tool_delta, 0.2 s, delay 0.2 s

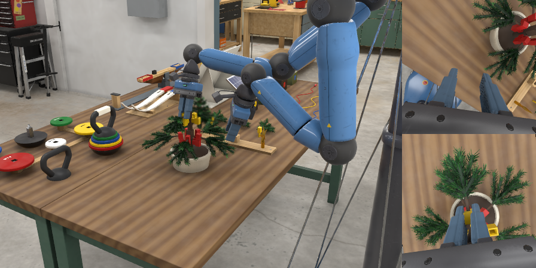R -69 541 1464, -17 94 -30, -87 1 49, 13. L 90 539 1288, -27 93 25, 4 -25 97, 40. Base. Camera 763, 0 39 92, 100 1 0

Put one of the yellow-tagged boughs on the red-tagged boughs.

R498499502500500500512 L500500500 B500500500
